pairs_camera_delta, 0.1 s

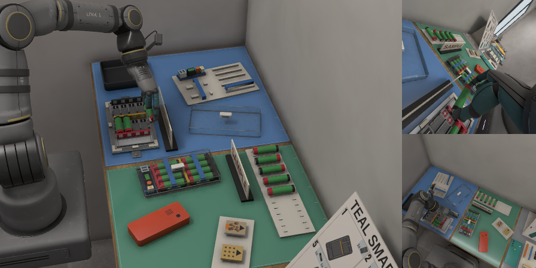R -124 -64 1508, 0 76 65, 39 60 -70, 40, tips 13 4 105, 13 75 105, 5 38 54. Base. Camera 1043, 1 -75 -66

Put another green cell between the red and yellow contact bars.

position x=-36 y=+6 z=+39 rotation rx=+0.0 ry=+6.5 rz=+6.2 grip=-15 thumb thumb_x=+0 thumb_y=+7 thumb_z=+0 index index_x=-1 index_y=-5 index_z=+0 middle middle_x=+0 middle_y=+0 middle_z=+0 | base forward=+0 left=+0 turn_left=+0.0
